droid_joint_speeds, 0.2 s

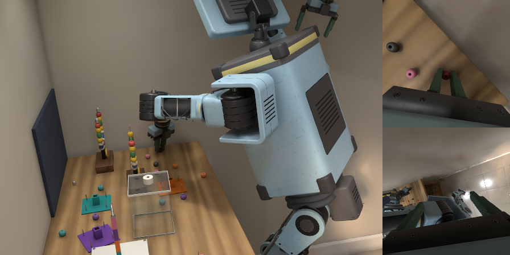R joints 162 -2 26 125 23 110 79, 31 -380 483, 35 0 -94, -77 -57 -28, 110. L joints 105 -1 -109 63 -101 61 -125, 577 -50 17, 25 -7 -97, -27 -96 0, 20. Torso joints 451. Base. Camera -442 1252 765, 51 -78 -37, -85 -52 -6

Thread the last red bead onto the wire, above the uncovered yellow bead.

[0.00, 0.00, -0.01, 0.00, -0.01, 0.00, 0.00, 0.00, 0.18, 0.19, 0.05, 0.32, 0.03, 0.12, 0.14, 1.00, 0.000, 0.000, 0.000, 0.00]
